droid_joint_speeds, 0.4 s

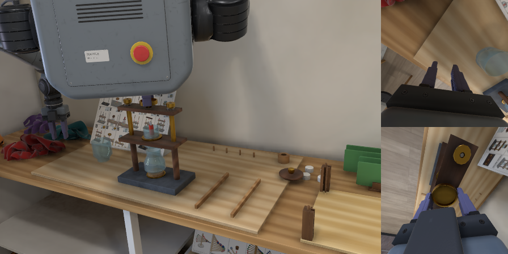R joints 112 8 -107 123 -67 12 113, 314 0 315, 0 0 -100, 100 1 0, 61. L joints 94 50 -126 84 -58 5 -54, 500 400 143, -1 0 -100, 2 -100 0, 35. Torso joints 589. Base. Camera -848 -170 611, 94 3 -33, 1 -100 -7

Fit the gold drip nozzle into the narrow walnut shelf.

[-0.04, -0.02, -0.05, -0.01, 0.03, -0.06, 0.00, 0.46, 0.00, 0.00, 0.00, 0.00, 0.00, 0.00, 0.00, 0.62, 0.000, 0.000, 0.000, 0.000]
